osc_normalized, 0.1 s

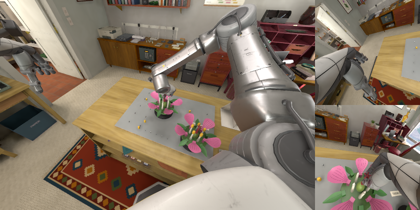R 613 -317 187, 26 7 -96, 29 -96 1, 0, tips 17 38 134, 19 57 136, 7 49 68, -11 47 60. L 587 192 483, 0 0 -100, -100 0 0, 104, tips 9 10 133, 25 -112 135, 6 -113 135, -11 -113 131. Base. Head -25 47. Camera 129 -33 694, 62 -29 -73, -42 -91 0

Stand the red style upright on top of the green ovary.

[0.000, 0.000, 0.000, 0.000, 0.000, 0.000, 0.99, 0.000, 0.000, 0.000, 0.000, 0.000, 0.000, 0.000, 0.000, 0.000, 0.000, 0.000, 0.000, 0.000, -0.002, 0.000, 0.000, 0.000, 0.000, -1.00, 0.000, 0.000, 0.000, 0.000, 0.000, 0.000, 0.000, 0.000, 0.000, 0.000, 0.000, 0.000, 0.000, 0.000, 0.000, 0.000, 0.000]
